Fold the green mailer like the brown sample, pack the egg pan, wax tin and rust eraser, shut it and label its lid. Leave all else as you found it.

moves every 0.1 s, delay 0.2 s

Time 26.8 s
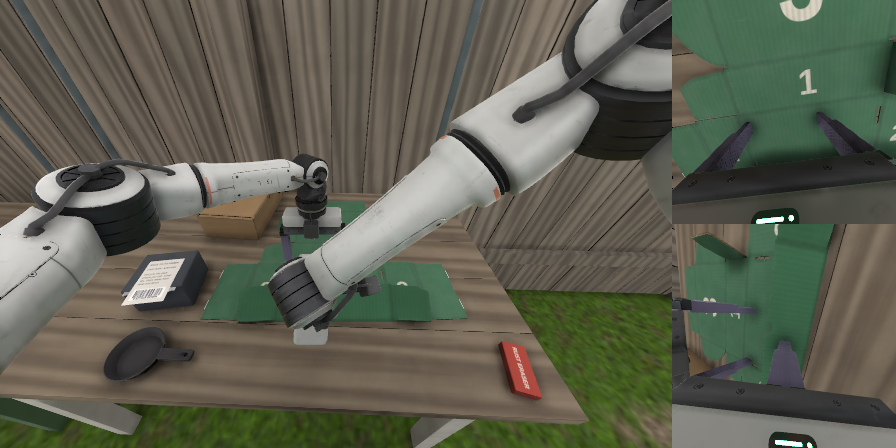C539 R491613323499586551500551414000e547504292 L487619349500599489600500500120e436538304

hold
hold
hold
hold
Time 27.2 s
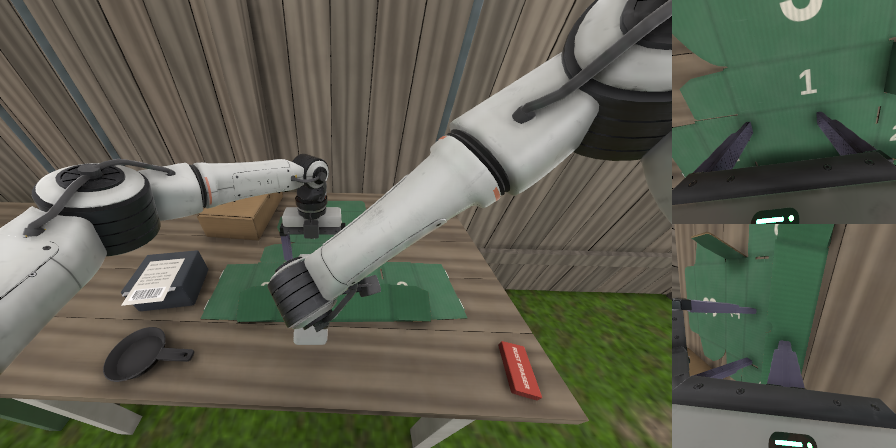C539 R491613323499586551500551414000e547504292 L487619349500599489600500500120e436538304

hold
hold
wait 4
R501491490495500499500
R502475477492500499500
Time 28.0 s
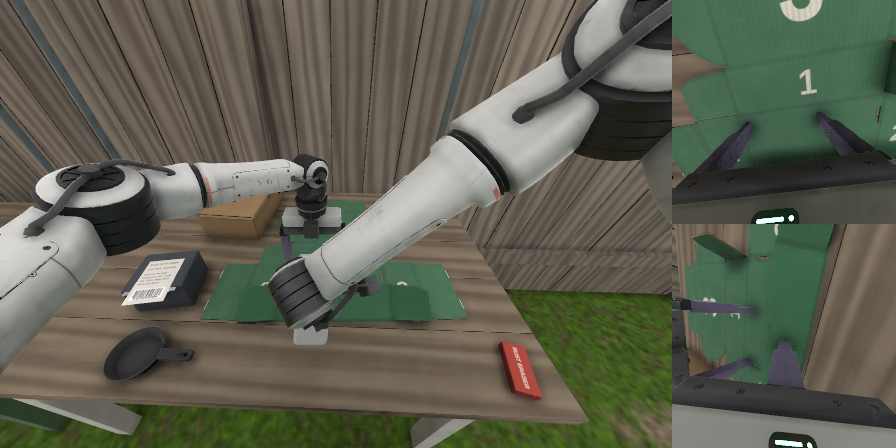C539 R491612322499586551500551414000e547504292 L487619349500599489600500500120e436538304

R508466470488500500500
R517465471484501500540 L499509494497500500460
R533472478483502499540 L498488495497500500460
R547481485486504497540 L494464494498497500460
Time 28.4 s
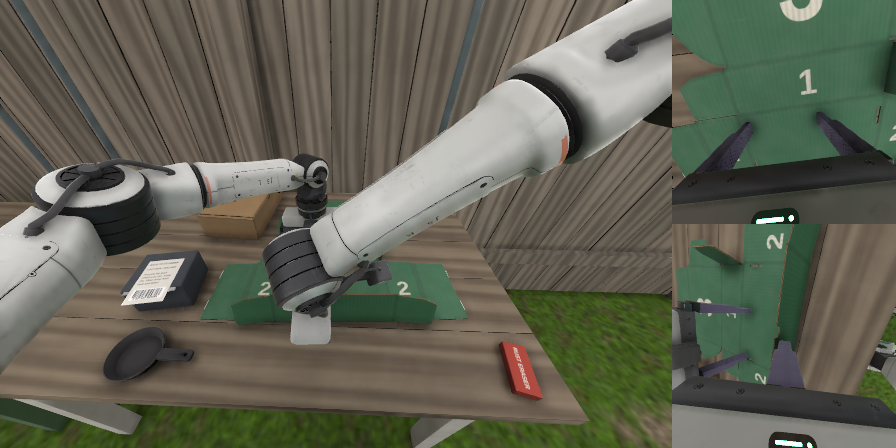C539 R497598310500594533500533406000e559497288 L487618348500599487600500500120e436538303

R556488492490505496540 L479452492502484501500
R559493497492506494540e545498489 L464459485505470502460
R560496499493507493540e541499486 L454468482505463502466
R560498499494507493523e539501485 L453472480505460502500e446472474
